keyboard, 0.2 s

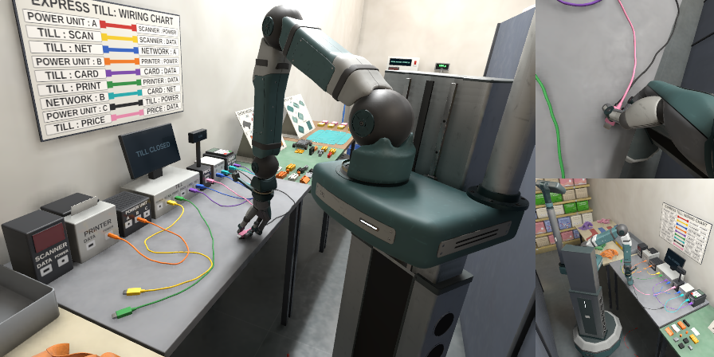R -33 532 878, -42 80 -42, 50 59 63, 0, tips 51 45 116, 20 42 118, 5 37 70. Base. Camera 1343, 2 36 93, 100 -5 0

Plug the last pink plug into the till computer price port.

> r5 w1
